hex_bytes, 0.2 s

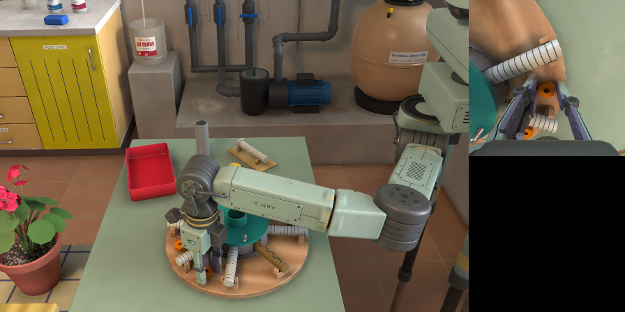R -78 737 653, 0 100 0, -48 0 -88, 30. Base. Camera 775, -1 56 83, 100 2 0

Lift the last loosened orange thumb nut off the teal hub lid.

800800800800800800B01800800800
